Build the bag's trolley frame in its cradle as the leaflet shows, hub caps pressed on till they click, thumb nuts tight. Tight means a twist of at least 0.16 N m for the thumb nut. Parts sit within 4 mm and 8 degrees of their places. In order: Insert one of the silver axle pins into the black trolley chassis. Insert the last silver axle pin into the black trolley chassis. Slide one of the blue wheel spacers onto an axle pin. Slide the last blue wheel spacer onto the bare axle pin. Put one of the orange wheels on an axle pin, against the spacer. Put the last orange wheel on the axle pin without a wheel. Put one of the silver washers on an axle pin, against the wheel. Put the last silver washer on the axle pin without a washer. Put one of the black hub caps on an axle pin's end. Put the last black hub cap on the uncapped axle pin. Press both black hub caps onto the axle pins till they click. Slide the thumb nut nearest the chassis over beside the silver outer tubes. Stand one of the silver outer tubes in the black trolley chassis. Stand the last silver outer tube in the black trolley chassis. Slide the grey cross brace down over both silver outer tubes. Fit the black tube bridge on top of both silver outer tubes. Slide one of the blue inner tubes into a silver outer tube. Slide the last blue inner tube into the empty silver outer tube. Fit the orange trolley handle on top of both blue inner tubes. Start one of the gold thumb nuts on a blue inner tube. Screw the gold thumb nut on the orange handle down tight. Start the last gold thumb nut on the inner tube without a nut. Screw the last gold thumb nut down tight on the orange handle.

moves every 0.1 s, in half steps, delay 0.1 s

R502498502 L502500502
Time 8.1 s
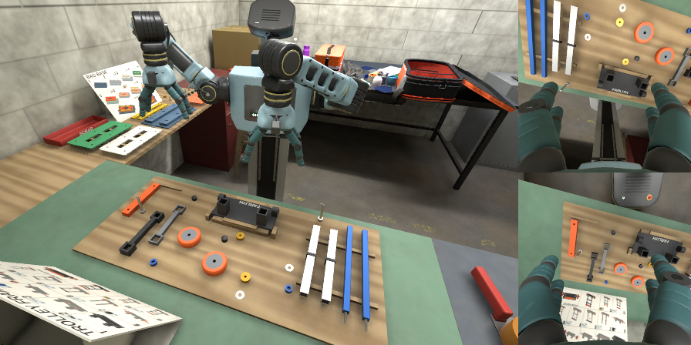C536 R431574428500600500600500492112t519434631i519566631m481566631r481434631e405531499 L511582381500600500400500508112t519566631i519434631m481434631r481566631e564557427

hold
R506500504500498494500
R510504508500496486500e494506506
R514508510498492474500e488512514 L504498504
R520508512497488464500e484516520
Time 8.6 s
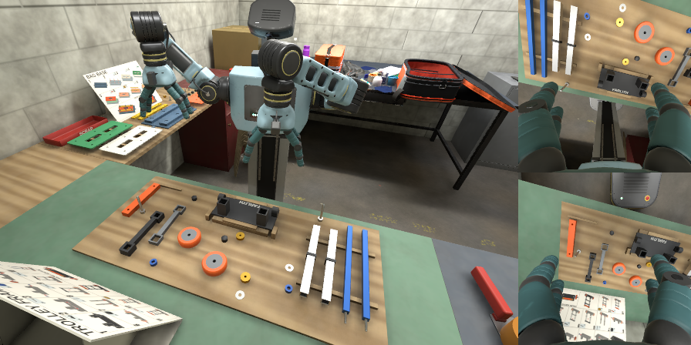C536 R432574428504600500600496493112t519434631i519566631m481566631r481434631e405532500 L511582381500600500400500508112t519566631i519434631m481434631r481566631e564557427

R528508514493484450500e476526524
R538504511491482438500e472534528
R546496509485480426500e466544530
R552484503477480414500e464552531
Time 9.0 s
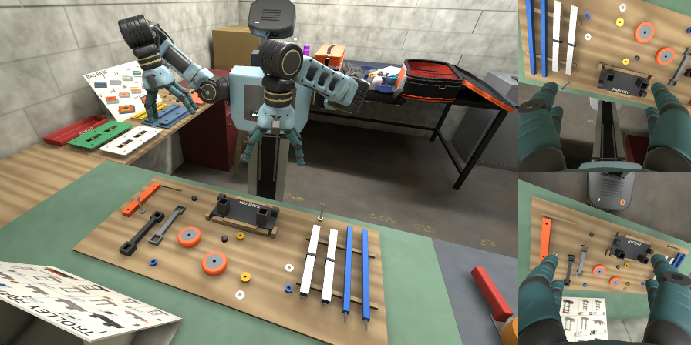C536 R437576430530596498596470501112t519434631i519566631m481566631r481434631e401536504 L511582381500600500400500508112t519566631i519434631m481434631r481566631e564557427

R556468497467482404500e460562533
R554450489458486395500e458574529
R546430477452492389500e458584521
R534416466448502383500e460592511
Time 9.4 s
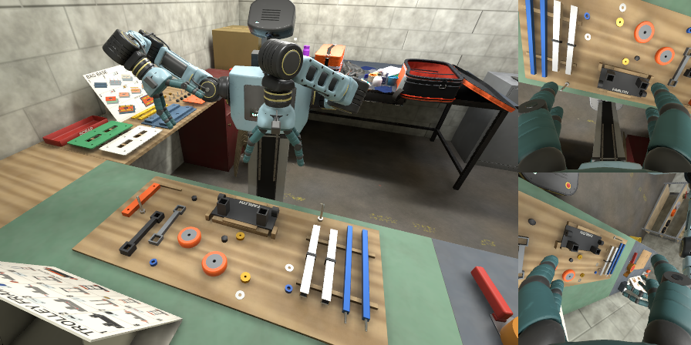C536 R447571429575566490566428520112t519434631i519566631m481566631r481434631e395546510 L511582381500600500400500508112t519566631i519434631m481434631r481566631e564557427

R515408452450514379500e462600499
R495410436456528379500
R479426418466538382500
R475456400484546390500e475602454
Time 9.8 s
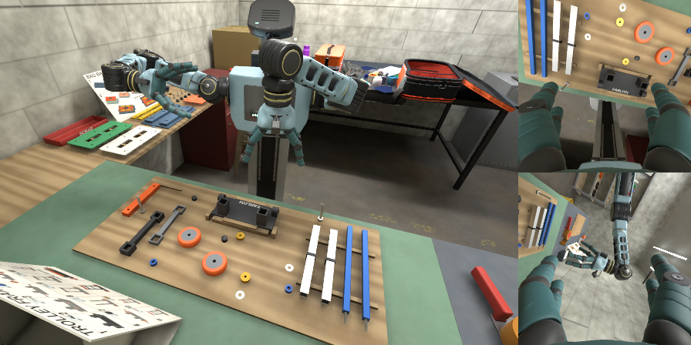C536 R451555422597498476509410543112t519434631i519566631m481566631r481434631e388561511 L511582381500600500400500508112t519566631i519434631m481434631r481566631e564558427

R484498380507550404500e483596436
R514554360539550423500e491592418
R566628345577540453500e503586402
R620694360606522486500e511564398
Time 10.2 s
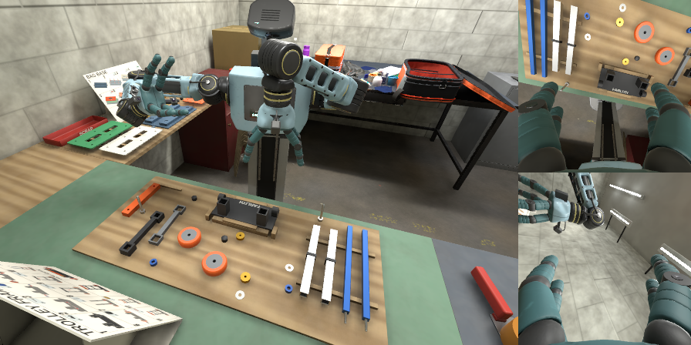C536 R447550402570447452471417548112t519434631i519566631m481566631r481434631e385578501 L511582381500600500400500508112t519566631i519434631m481434631r481566631e564557427

R651724404616502522500e517532402
R649714456607488554500e519506416
R620682498585480581500e519494428 L502498504
R582642525561476599500e519484436
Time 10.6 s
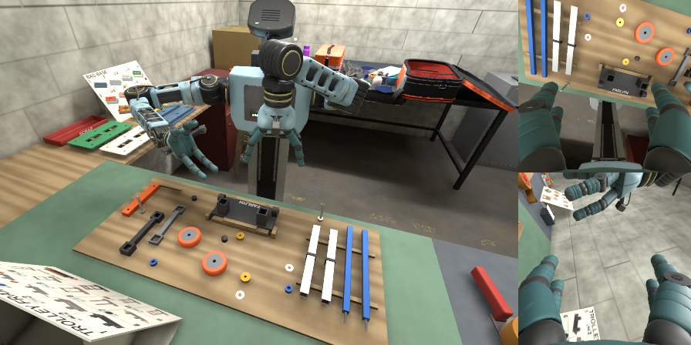C536 R468585381566487426476403495112t519434631i519566631m481566631r481434631e387587485 L511582381500600500400500508112t519566631i519434631m481434631r481566631e564558427

R547606539540470611500e521474438
R511574544524464618500e521462442
R479548544514456624500
R455532547510448626500
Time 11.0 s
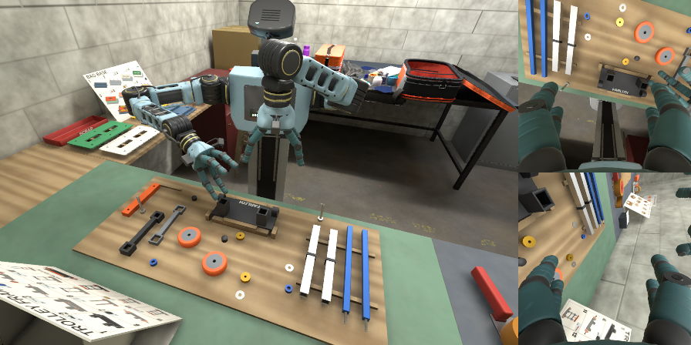C536 R478608386565548441537412469112t519434631i519566631m481566631r481434631e390583475 L511582381500600500400500508112t519566631i519434631m481434631r481566631e564558427

R437522551512436630500e533442442
R427520555516420630500e541432439
R425516555524408624500e547424441
R427516549534404612500e549430445
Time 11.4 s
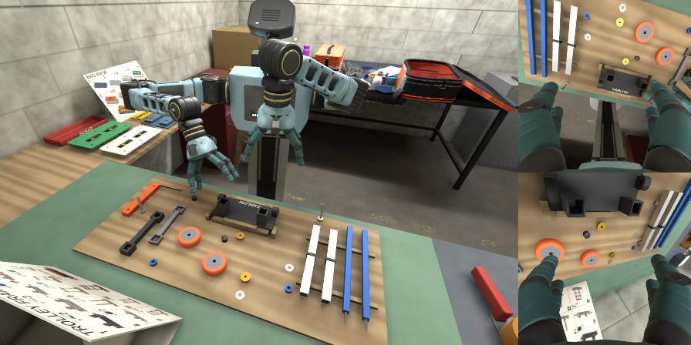C536 R468614395530588462593464491112t519434631i519566631m481566631r481434631e395574466 L511582381500600500400500508112t519566631i519434631m481434631r481566631e564557427

R433512543539408595500e553430451
R436508535545414579500e551436459
R438502529547424567500e550440467
R442494525547434555500e546450473
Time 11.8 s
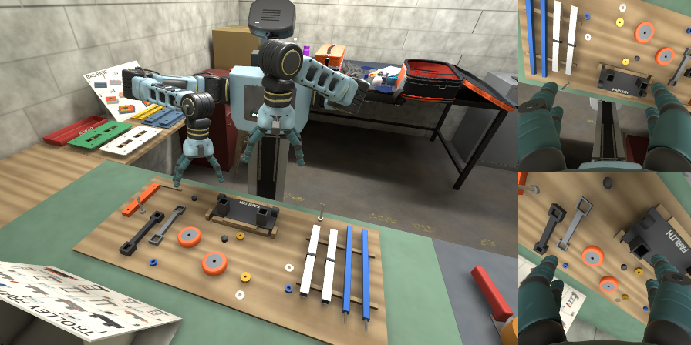C536 R455617403488598487589517543112t519434631i519566631m481566631r481434631e402563459 L511582381500600500400500508112t519566631i519434631m481434631r481566631e564557427

R446488521545444547500e540456479
R450482519541454539500e538460483
R456480515536462533500e534464488
R464480513532470528500e530470490
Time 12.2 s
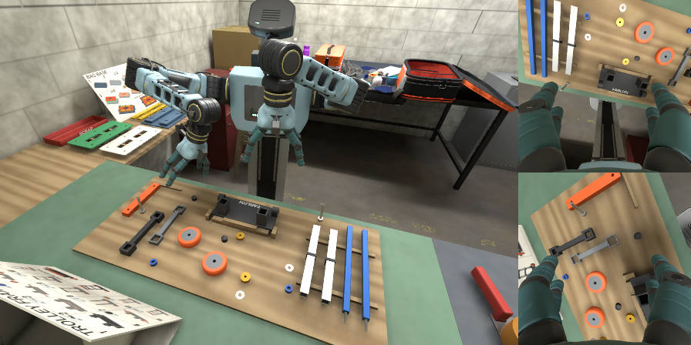C536 R444615407461592503561523576112t519434631i519566631m481566631r481434631e409555456 L511582381500600500400500508112t519566631i519434631m481434631r481566631e564557427

R472482510526478520500e524478492
R480486508518484514500e518484494
R488490504512492510500
R494496504506496506500
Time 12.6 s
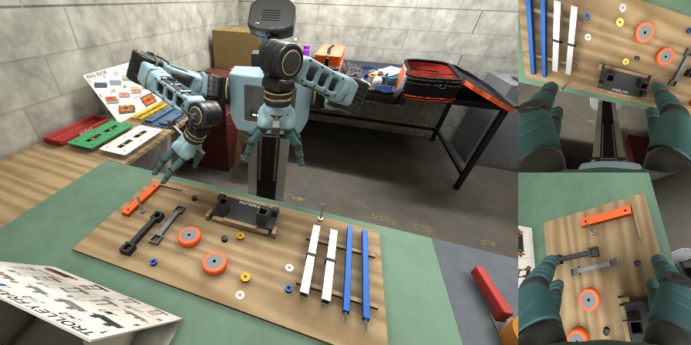C536 R438612409449585511546516587112t519434631i519566631m481566631r481434631e412550455 L511582381500600500400500508112t519566631i519434631m481434631r481566631e564557427

hold
hold
R502498502
hold
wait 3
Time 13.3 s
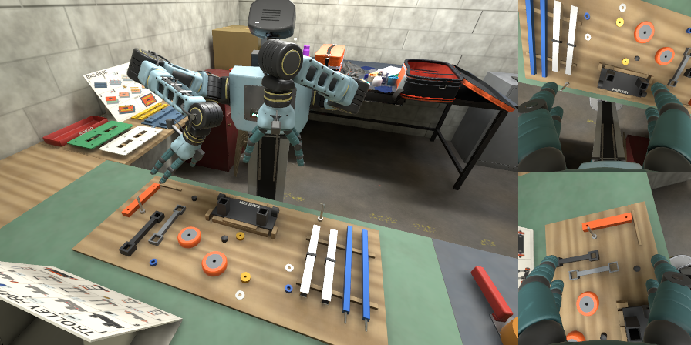C536 R437612409446583513544515589112t519434631i519566631m481566631r481434631e413550455 L511582381500600500400500508112t519566631i519434631m481434631r481566631e564557427

R504498504
hold
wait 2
R522498506492504496500 L506506506498498500500t500494500i500506500m500506500r500494500
R544496507482512490500 L512514512498496498500t500488500i500512500m500512500r500488500e522502498
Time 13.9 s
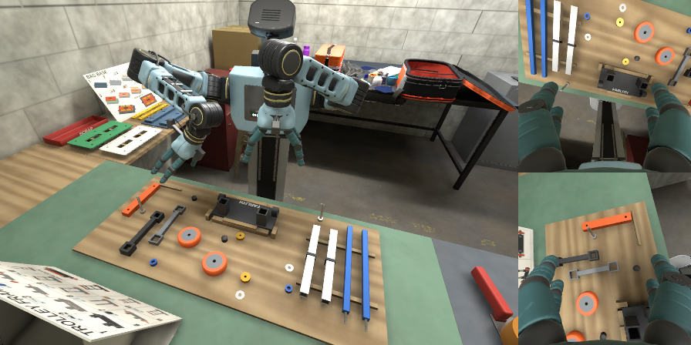C536 R438612409446583513544515589112t519434631i519566631m481566631r481434631e413550455 L511582381500600500400500508112t519566631i519434631m481434631r481566631e564557427

R572496511466524478500 L520524518496492496500t500488500i500512500m500512500r500488500e540502497
R588494513452534469500 L526530524494490494500t500489500i500511500m500511500r500489500e548498499
R598494515443544459500 L530538530490486492500t500489500i500511500m500511500r500489500e556496501
R600496515441550451500 L534544534488482488500t500489500i500511500m500511500r500489500e558492505
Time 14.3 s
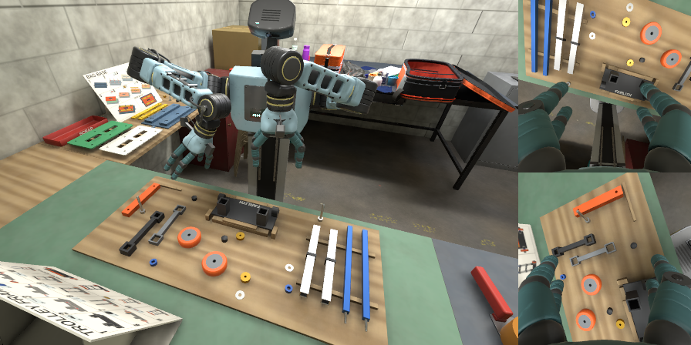C536 R450611410458591501558526577112t519434631i519566631m481566631r481434631e413548456 L514586384503600497400503503086t519551631i519448631m481448631r481552631e570558427

R598496515443554443500 L539552537486478486500t500489500i500511500m500511500r500489500e558486509
R596496515447554439500 L541556537484474486500t500489500i500511500m500511500r500489500e554476515
R598496515453554437500 L541558539482470486500t500489500i500511500m500511500r500489500e548480515
R600498515461550437500 L541556539480468484500t500488500i500511500m500511500r500489500
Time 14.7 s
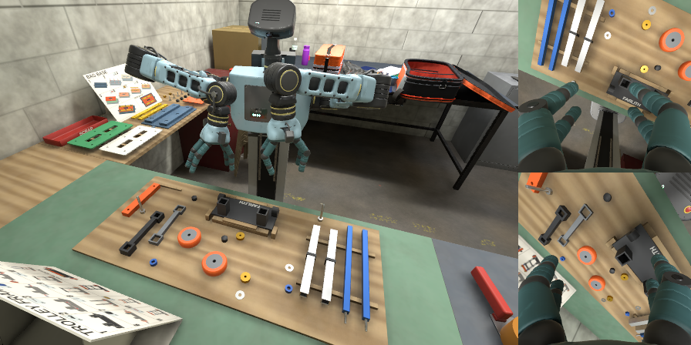C536 R467611412484596478586524545112t519434631i519566631m481566631r481434631e409548460 L520595389512599488401510489059t519536631i519461631m481461631r481539631e581555428

R592498515471540446500 L541556537478468484500t500489500i500512500m500512500r500488500
R578498511481528458500 L541554537476468484500t500494500i500507500m500507500r500493500
R550498507490516474500 L539556537474470486500t500497500i500506500m500506500r500494500
R526500506496506486500 L539554537472470488500t500496499i500505499m500505499r500495499
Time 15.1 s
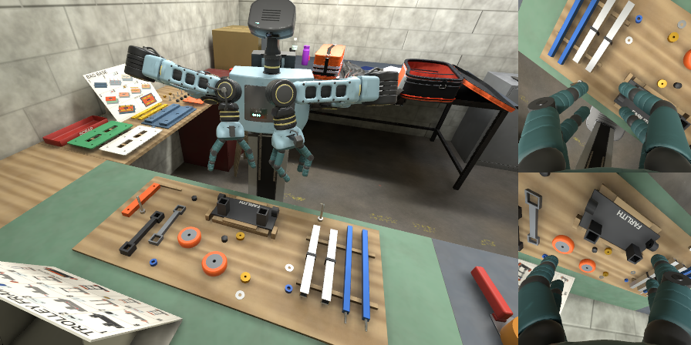C536 R482611413505593463598503522112t519434631i519566631m481566631r481434631e408548461 L527605395523595478406516469037t519525631i519472632m481472632r481528632e587554430

R508500504 L539554537472470488500t500492498i500512497m500512497r500488497
L539554537470470488500t500501500i500502500m500502500r500498500
L539556537470470488500t500503500
L539556537470472490500t500504501i500496501m500496501r500504501
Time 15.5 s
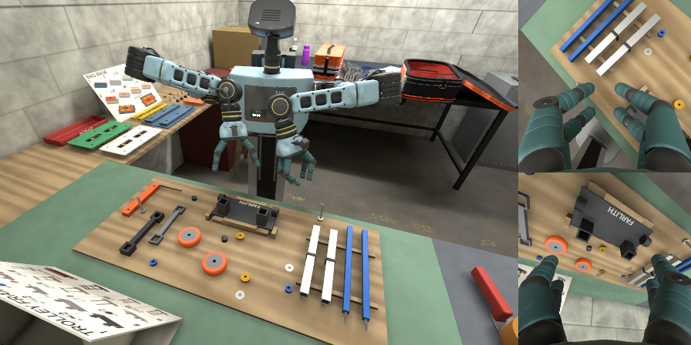C536 R484611414508592462598500520112t519434631i519566631m481566631r481434631e408549460 L534614401535588467414515450026t519522631i519479631m481479631r481521630e590554431

L539558537470474492500e490502496
L539558537470476492500e482490498
L541562537472478494500e478494496
L541562535474480494500e478506492
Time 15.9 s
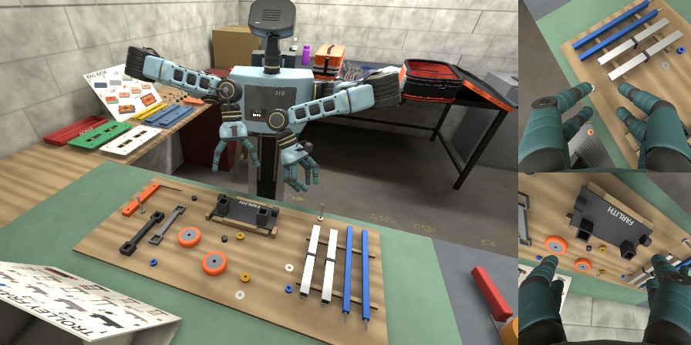C536 R484611414508592462598500520112t519434631i519566631m481566631r481434631e408549460 L541624407544579457424508436032t519524631i519476631m481476631r481524631e589555430

L540562531478482496500e482520488
L536560523482486496500
L530554514
L524548508
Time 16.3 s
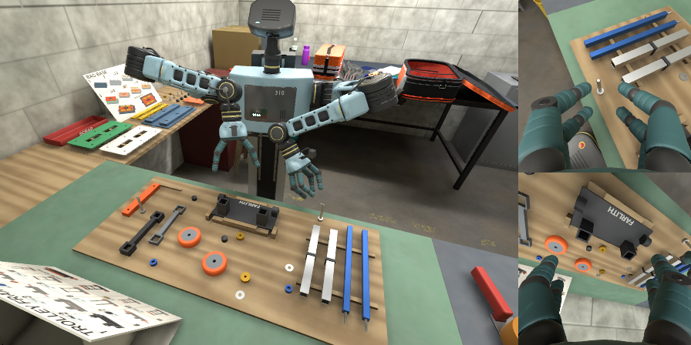C536 R484611414508592462598500520112t519434631i519566631m481566631r481434631e408549460 L547635411551572452431501428032t519524631i519476631m481476631r481524631e585557429

L516538502498498500500
L512528498
L506516498
hold
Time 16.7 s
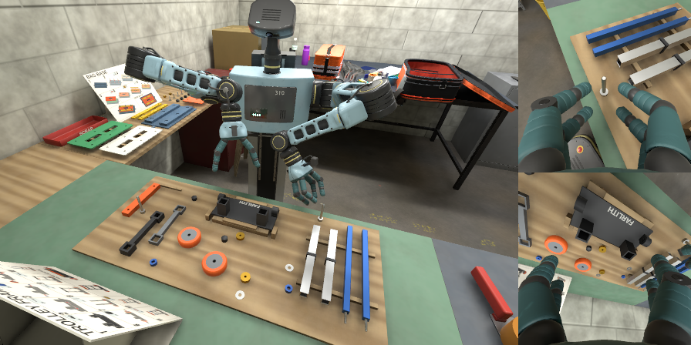C536 R484611414508592462598500520112t519434631i519566631m481566631r481434631e408549460 L550641411552571452432500427032t519524631i519476631m481476631r481524631e585560427

hold
L500500502
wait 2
L508520496t500495500i500505500m500505500r500495500
L514542490
L520558486t500494500i500505500m500505500r500495500
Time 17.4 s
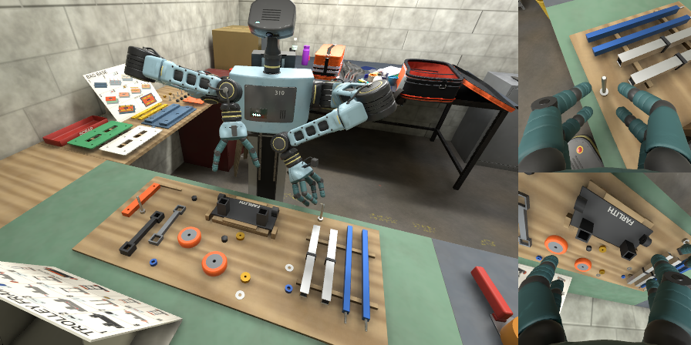C536 R484611414508592462598500520112t519434631i519566631m481566631r481434631e408549460 L551642411551571452432500427030t519523631i519477631m481477631r481523631e585561427

L520560486t500494500i500505500m500505500r500495500
L516548490t500494500i500505500m500505500r500495500
L512534494t500494500i500505500m500505500r500495500
L506518498t500494500i500505500m500505500r500495500
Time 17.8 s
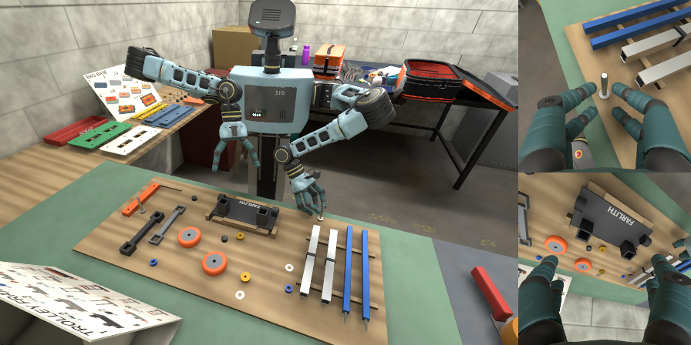C536 R484611414508592462598500520112t519434631i519566631m481566631r481434631e408549460 L554652408552571452432500427016t519515631i519483631m481483631r481517631e585567426

Lt500494500i500505500m500505500r500495500
Lt500494500i500505500m500505500r500495500
Lt500499500i500503500m500505500r500495500
Li500500499m500505500r500495500
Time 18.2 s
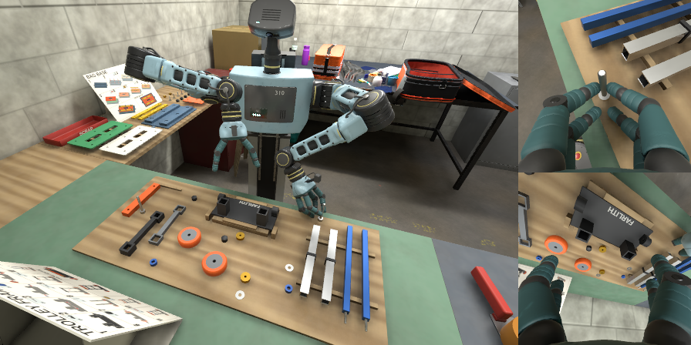C536 R484611414508592462598500520112t519434631i519566631m481566631r481434631e408549460 L554655407551571452432500427005t519509632i519488632m481489631r481511631e585568425

Li500500499m500505500r500495500
Lt500495498i500505498m500503498r500497498
Lt500492497i500511496m500507496r500493496
Lt500490496i500515494m500511494r500489494
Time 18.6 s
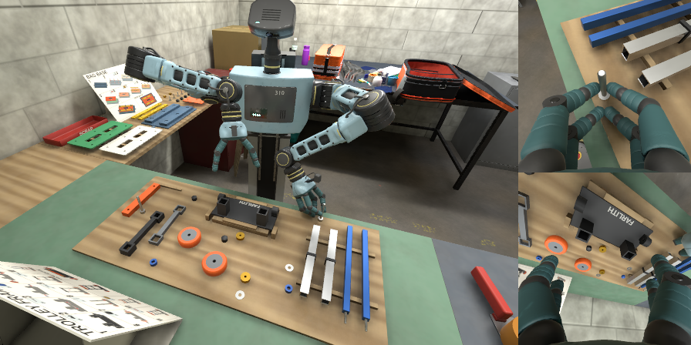C536 R484611414508592462598500520112t519434631i519566631m481566631r481434631e408549460 L554655407551571452432500427005t519509632i519487631m481493631r481507631e585568425

Lt500490496i500515494
hold
hold
L500498502t500491496
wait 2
R506498512500514500500e514486498 L498474504
R510498524500528500500e526476494 L490450506500500504500
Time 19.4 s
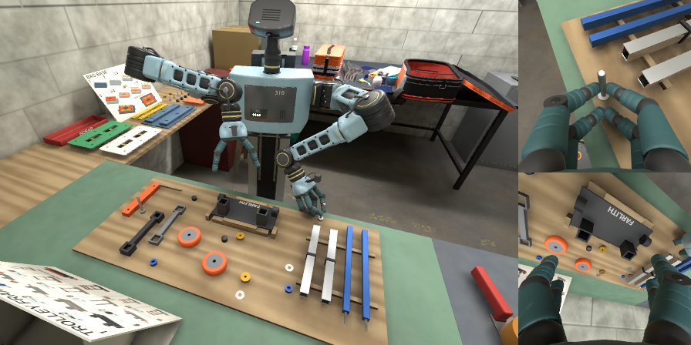C536 R484611414508592462598500520112t519434631i519566631m481566631r481434631e408549460 L554655407551571452432500427003t519507631i519488631m481494630r481506630e585568425

R516498534500540500500 L468430508502504524500
R517498536498542500500 L442426511505506548500
R512500526498530500500 L422440509507508570500
R506500514500516500500 L412458505511508586500e597494543
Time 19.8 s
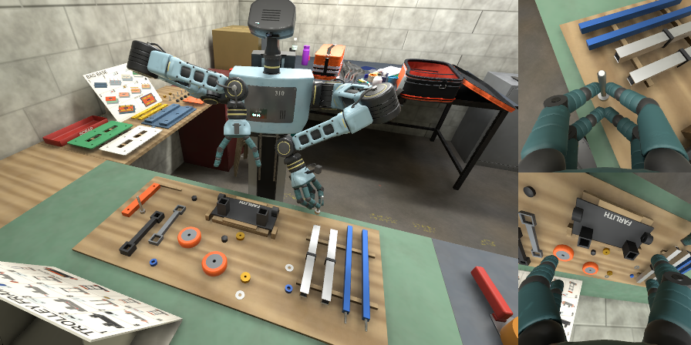C536 R486611418501592461600500501112t519434631i519566631m481566631r481434631e413544459 L549645408542577452431493428003t519507631i519488631m481494630r481506630e591562428

L410474501515508594500
L412482501519508598500
L414486501525508598500
L414488503529508596500
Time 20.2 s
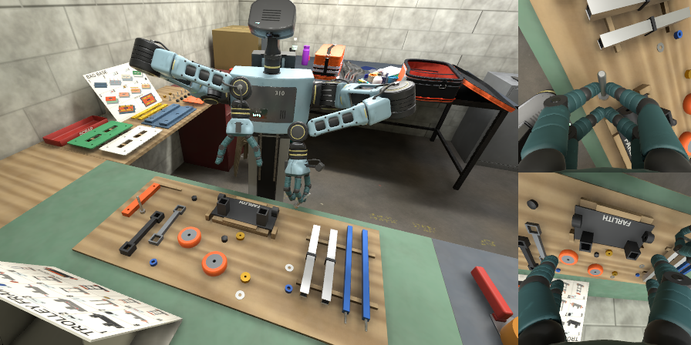C536 R486611419498592461600500494112t519434631i519566631m481566631r481434631e415543458 L533640409497591458439465429003t519507631i519488631m481494630r481506630e607564435

L410490501533510594500e557558535
L406496501535510592500e532554520
L400508497535510584500
L402522497531508570500
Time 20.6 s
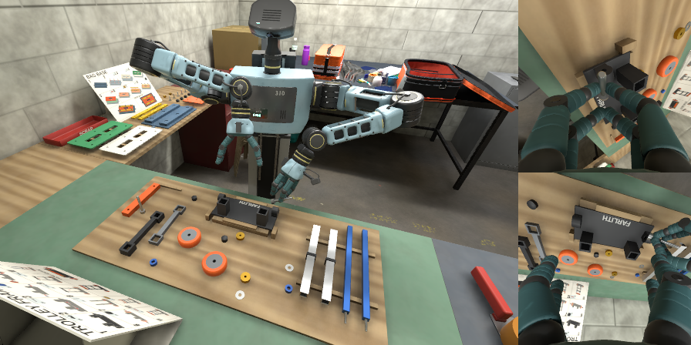C536 R487611419498592461600500494112t519434631i519566631m481566631r481434631e415543458 L517639410448582477458452423003t519507631i519488631m481494630r481506630e617573441

R500500502 L426540499521506546500
L458550501510502526500
L484542502
hold
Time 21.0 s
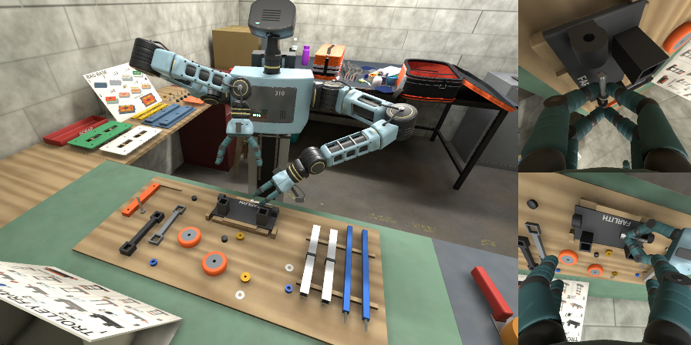C536 R486611419498592461600500494112t519434631i519566631m481566631r481434631e415543458 L503644410424564491469452418003t519507631i519488631m481494630r481506630e614582437

hold
hold
hold
hold
